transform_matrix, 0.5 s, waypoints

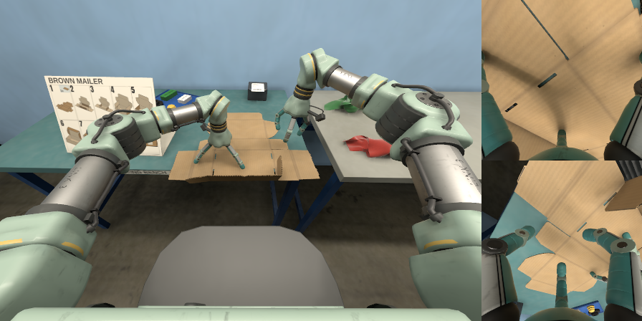R 619 -185 97, -4 12 -99, -19 97 12, 80, tips 0 -55 147, 39 22 146, -39 22 145. L 583 80 -5, -1 0 -100, 99 -15 -1, 142, tips 0 109 127, 96 -55 128, -96 -55 128. Base. Head 0 47. Camera 102 -1 493, 68 0 -73, 0 -100 0
right matrix: -0.981 -0.191 -0.036 0.619 -0.194 0.974 0.118 -0.185 0.012 0.123 -0.992 0.097; gripper: 0.080; thumb: 0.000 -0.055 0.147; index: 0.039 0.022 0.146; middle: -0.039 0.022 0.145
left matrix: 0.151 0.989 -0.007 0.583 0.989 -0.151 0.001 0.080 -0.001 -0.007 -1.000 -0.005; gripper: 0.142; thumb: 0.000 0.109 0.127; index: 0.096 -0.055 0.128; middle: -0.096 -0.055 0.128
base: 0.000 0.000 0.000
head: 0.002 0.823

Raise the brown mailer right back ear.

right matrix: -1.000 -0.006 -0.002 0.650 -0.006 0.991 0.136 -0.198 0.001 0.136 -0.991 0.020; gripper: 0.049; thumb: 0.000 -0.034 0.136; index: 0.026 0.015 0.133; middle: -0.027 0.015 0.133
left matrix: 0.158 0.988 -0.001 0.581 0.988 -0.158 0.000 0.081 0.000 -0.001 -1.000 -0.025; thumb: 0.000 0.106 0.130; index: 0.083 -0.048 0.138; middle: -0.085 -0.049 0.137
